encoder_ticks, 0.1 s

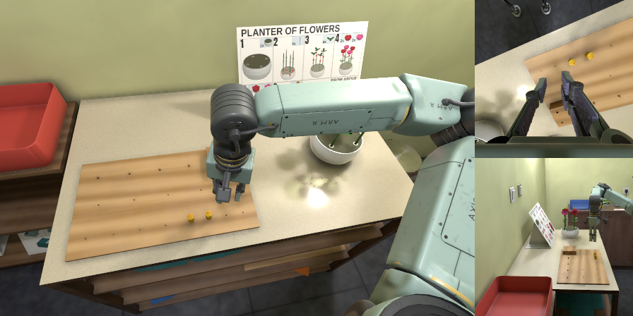R joints 29 110 -80 130 -69 86 -77, 500 222 118, 0 -1 -100, 3 100 -1, 26. Torso joints 616. Base. Camera 229 197 629, 59 3 -81, 13 -99 6
2383,3294,1141,3524,1269,3021,1172,26,616,0,0,2048

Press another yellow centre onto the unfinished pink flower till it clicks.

2301,3290,1090,3524,1235,2982,1240,26,616,0,0,2048
